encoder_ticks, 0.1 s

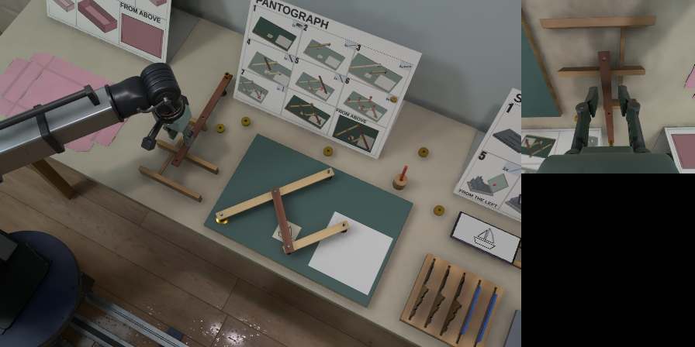R joints -51 92 120 114 0 -92 -40, 487 538 88, 0 0 -100, -100 -2 0, 34. Torso joints 605. Base. Camera 997 123 1239, -23 33 -92, 88 47 -5
1468,3091,120,114,2047,1003,1590,34,605,0,0,2048

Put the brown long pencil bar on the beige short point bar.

1464,3091,124,117,2048,1004,1593,34,605,0,0,2048
